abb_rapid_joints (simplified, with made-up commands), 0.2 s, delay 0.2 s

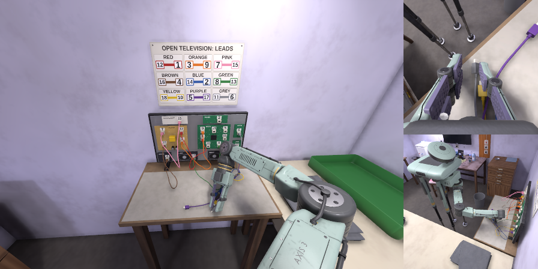R joints 61 98 -99 89 133 -105 -105, 621 -85 31, -58 31 -75, 65 73 -20, 26. Torso joints 601. Base. Head -3 27. Camera 247 -5 561, 89 -5 -45, -5 -100 0
MoveAbsJ [60.6,98.5,-99.2,89.4,132.8,-104.7,-104.9], v10, fine, tool0;
g_MoveTo 26.2;
Set_torso [601.2];
Set_base [0.0,0.0,0.0];
Set_head [-3.1,27.0];

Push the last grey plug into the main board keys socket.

MoveAbsJ [59.3,94.3,-98.5,82.6,138.0,-109.1,-106.9], v150, fine, tool0;
g_MoveTo 23.2;
